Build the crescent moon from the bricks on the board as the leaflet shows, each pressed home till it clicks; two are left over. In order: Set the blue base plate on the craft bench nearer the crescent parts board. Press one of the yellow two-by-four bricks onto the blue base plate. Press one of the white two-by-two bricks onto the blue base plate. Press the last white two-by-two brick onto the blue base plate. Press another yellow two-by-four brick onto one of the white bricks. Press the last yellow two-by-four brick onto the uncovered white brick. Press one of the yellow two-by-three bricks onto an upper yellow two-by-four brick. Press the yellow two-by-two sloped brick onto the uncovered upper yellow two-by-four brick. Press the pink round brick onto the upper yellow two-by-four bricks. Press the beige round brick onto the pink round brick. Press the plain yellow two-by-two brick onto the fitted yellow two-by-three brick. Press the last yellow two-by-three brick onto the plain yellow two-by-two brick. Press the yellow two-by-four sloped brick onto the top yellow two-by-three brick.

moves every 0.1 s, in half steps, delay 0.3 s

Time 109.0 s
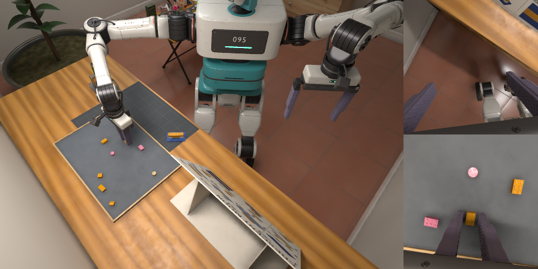C553 R423711404500600500428500569027e403629475 L584642376500600500400500508128e638587428

hold
hold
hold
hold
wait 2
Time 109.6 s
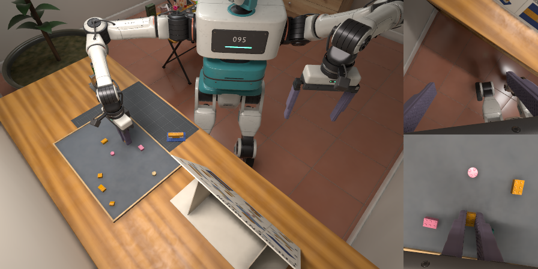C553 R423711404500600500428500569015e403629475 L584642376500600500400500508128e638587428

hold
R503486500
R510474501500504500500
R536468505500516500500
R563470508500526500500
R581478509500532500500e507484474
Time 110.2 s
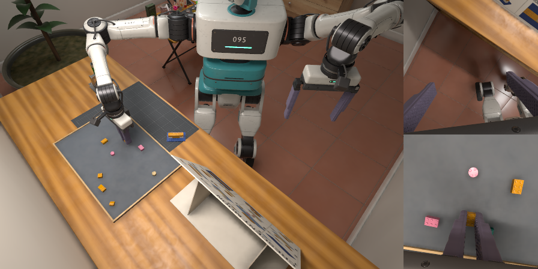C553 R424708404500600500429500570015e402628475 L584642376500600500400500508128e638587428

R591490510501534499500e509482463
R594494512501536499500e512486457
R594498512501536499500e512484457
R595498511500536497500
